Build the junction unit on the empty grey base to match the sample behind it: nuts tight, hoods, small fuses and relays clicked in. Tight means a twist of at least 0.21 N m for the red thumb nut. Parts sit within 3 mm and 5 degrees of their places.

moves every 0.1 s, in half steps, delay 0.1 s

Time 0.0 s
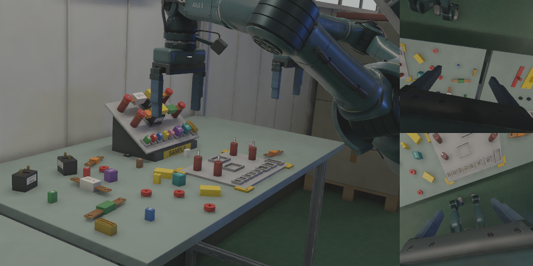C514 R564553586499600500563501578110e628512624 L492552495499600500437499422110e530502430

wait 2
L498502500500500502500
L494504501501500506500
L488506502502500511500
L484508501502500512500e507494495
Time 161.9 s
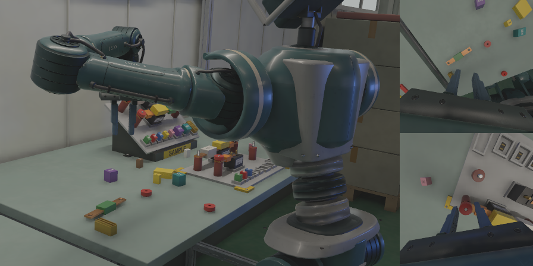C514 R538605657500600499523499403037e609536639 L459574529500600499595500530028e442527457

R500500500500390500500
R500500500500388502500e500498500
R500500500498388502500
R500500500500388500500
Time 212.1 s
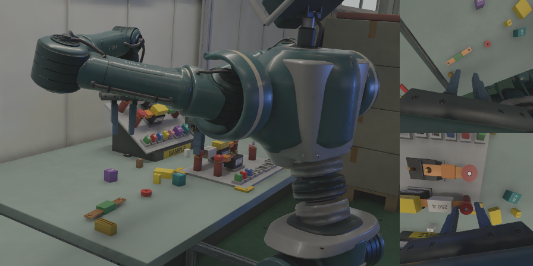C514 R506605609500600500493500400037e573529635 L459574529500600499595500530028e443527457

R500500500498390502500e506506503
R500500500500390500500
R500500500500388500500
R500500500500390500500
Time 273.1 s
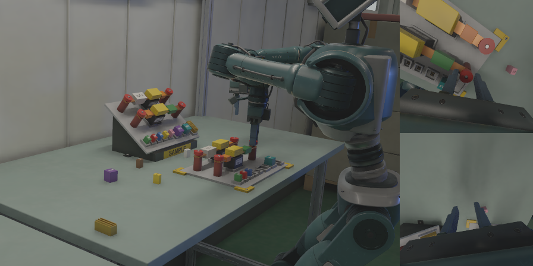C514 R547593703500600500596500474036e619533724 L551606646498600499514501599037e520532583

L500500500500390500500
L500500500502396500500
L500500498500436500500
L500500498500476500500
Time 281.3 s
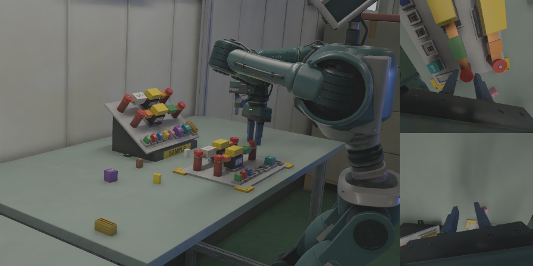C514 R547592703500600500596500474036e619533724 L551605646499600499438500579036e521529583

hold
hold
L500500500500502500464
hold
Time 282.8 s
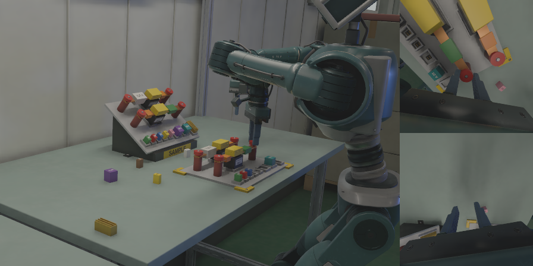C514 R547592703500600500596500474036e619533724 L551605646498600499486501599028e520530583

L500500500498612500500
L500500500498612500500
L500500500498610500500
L500500500498610500500
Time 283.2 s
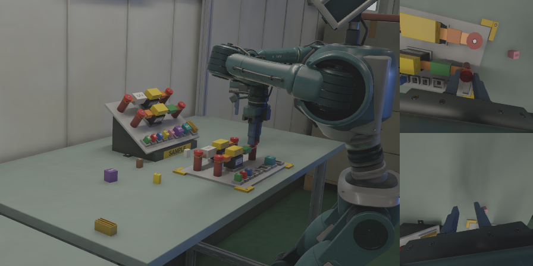C514 R547592703500600500596500474036e619533724 L551605646498600499564501577028e520533582

L500500500498610500500
L500500500498610500500
L500498500500612500500
L500498500500612498500
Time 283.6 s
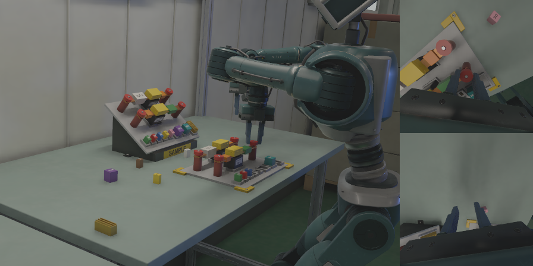C514 R547592703500600500596500474036e619533724 L551605646499600499600502507028e519534582

L500498500498612498500
L502498500498610500500
L502498500498610500500
L502498500498610498500
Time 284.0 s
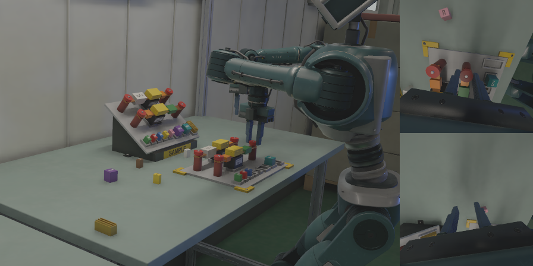C514 R547592703500600500596500474036e619533724 L551605646498600499572501431028e519536582

L502498500498610498500
L502498500498610498500
L500498500498612498500
L500498500498612500500
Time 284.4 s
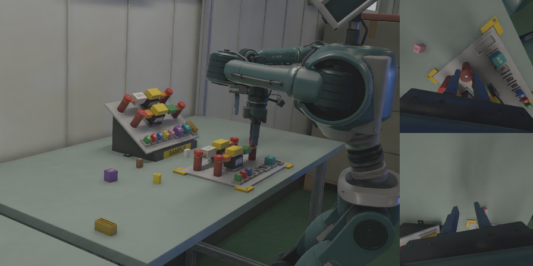C514 R547592703500600500596500474036e619533724 L551606646499600499489499401028e519537581

L500498500498610500500
L500498500498610500500
L500498500498612500500
L500498500498612500500
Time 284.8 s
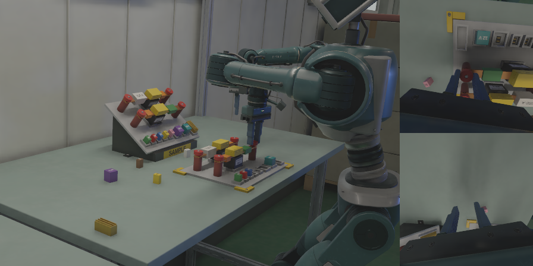C514 R547592703500600500596500474036e619533724 L551606646499600499426499432028e519538581

L500498500498612500500
L500498500498612500500
L500498500500604500500
L500498500500566500500
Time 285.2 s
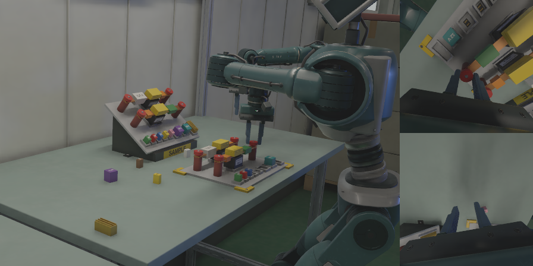C514 R547592703500600500596500474036e619533724 L551606646499600499401499516028e519539582

hold
hold
hold
L500498500500500500510
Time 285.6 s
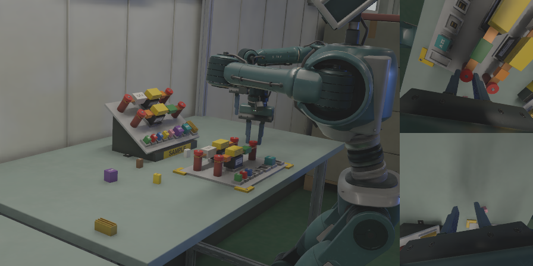C514 R547592703500600500596500474036e619533724 L551606646498600499404499527028e519539582

L500498500500500500508
hold
hold
L500500500500476500500
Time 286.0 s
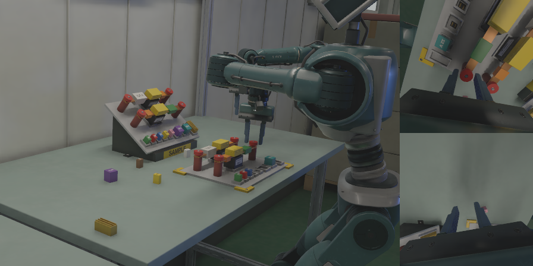C514 R547592703500600500596500474036e619533724 L551605646498600499404499527036e519539582

L500500500500432500500
L500500500500400500500
L500500500500390502500
L500500500502388502500
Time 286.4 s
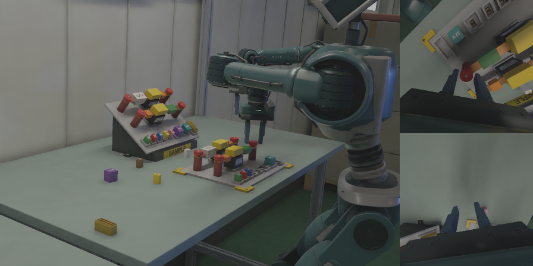C514 R547592703500600500596500474036e619533724 L551605646499600498403498475036e519539582

L500500500502388500500
L500500498502388500500
L500500500500388500500
L500500500500390500500
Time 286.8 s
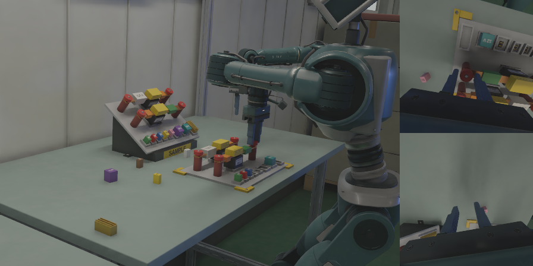C514 R547592703500600500596500474036e619533724 L551605646498600499462498407036e519538582

L500500500502390500500
L500500500502390502500
L500500500500388500500
L500500500500388500500e500488498
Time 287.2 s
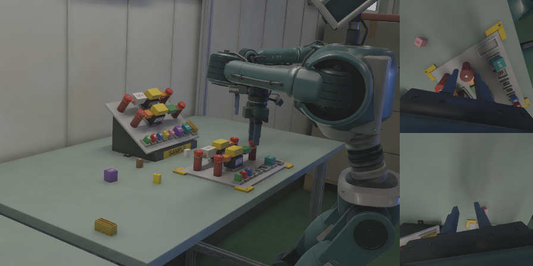C514 R547592703500600500596500474036e619533724 L551605646498600499532499405036e519538582

L500500500502388500500
L502500500502390502500
L500500500502388502500
L500500500502388500500
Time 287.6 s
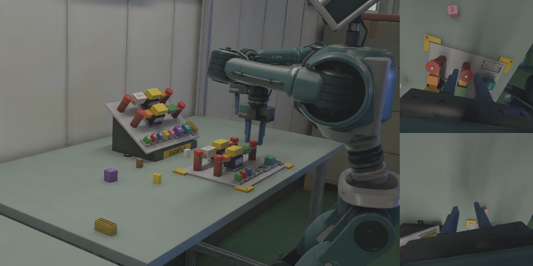C514 R547592703500600500596500474036e619534724 L551605646498600499592501460036e519536582

L500500500500388500500
L500500500500390500500
L500500500502390500500
L500500500502390500500
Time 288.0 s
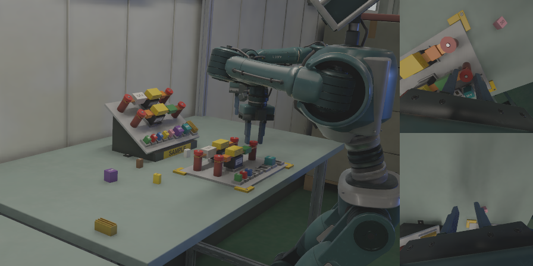C514 R547592703500600500596500473036e619534724 L551605646498600499587502549036e519534582

L500500500500390500500
L500500500500388502500
L500500500500388502500
L500500500502388500500
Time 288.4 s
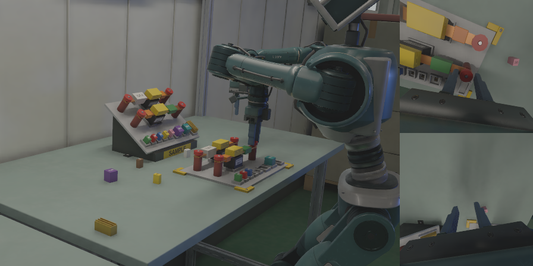C514 R547592703500600500596500474036e619534724 L551605646498600499533502594036e520533582

L500500500502390500500
L500500500500390500500
L502500500500388500500
L500500500500414500500
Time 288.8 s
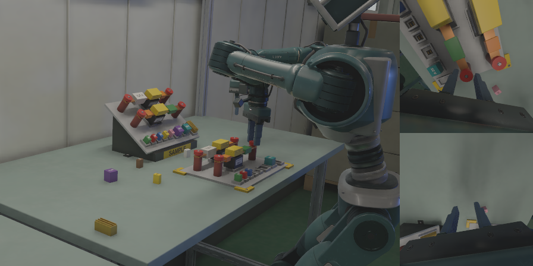C514 R547592703500600500596500474036e619534724 L551605646498600499445500583036e521530583

L500500498500456500500
hold
hold
L498500500500502500463
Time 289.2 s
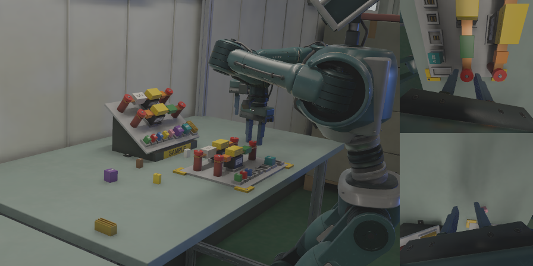C514 R547592703500600500596500474036e619534724 L551605646499600499430500571036e521530583

hold
L500500500
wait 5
L502502500
hold
hold
L502502500500546500500
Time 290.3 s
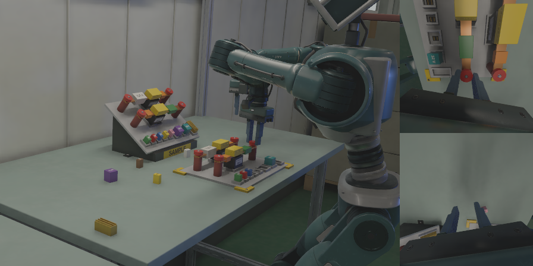C514 R547592703500600500596500474036e619534724 L551605646499600499430500571027e521530583

L502502500500592500500
L502502500498610500500
L502502500498612500500
L502502500498612500500
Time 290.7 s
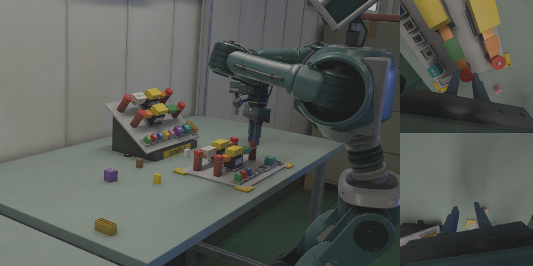C514 R547592703500600500596500474036e619534724 L551605646498600499475500597027e520531583

L502502500498614498500
L502502500498614498500
L502502500498612500500
L502500500498610500500
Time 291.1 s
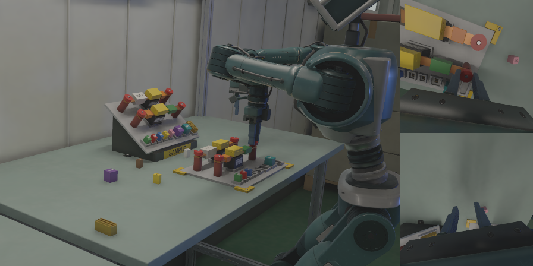C514 R547592703500600500596500474036e619534724 L551605646498600500563501578027e519534582

L502500498498610500500
L502500498498610500500
L502500498498610500500
L502500498498612500500
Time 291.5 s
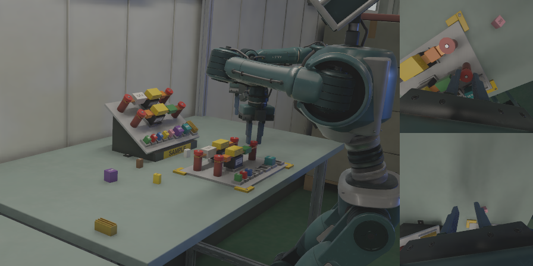C514 R547593703500600500596500474036e619534724 L551605646498600500599502517027e519535582

L502500498498612500500
L502500498498610500500
L502500498498610500500
L502500500498612500500
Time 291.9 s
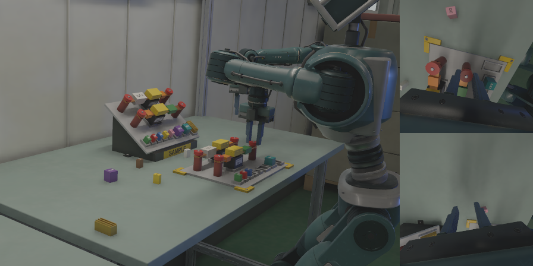C514 R547592703500600500596500474036e619534724 L551606646499600500573501432027e519537581

L500500500496612499500
L500500500496612499500
L500500500498610500500
L500500500498610498500
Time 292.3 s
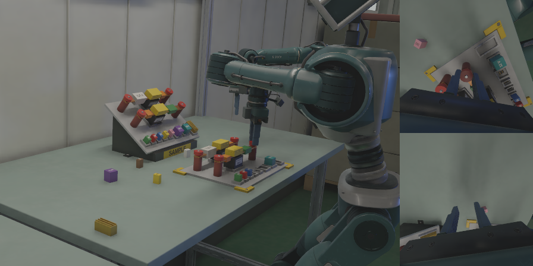C514 R547592703500600500596500474036e619534724 L551606646498600499499499400027e519538581

L500500500498610498500
L500500500498612500500
L500500500498612500500
L500500500498610500500
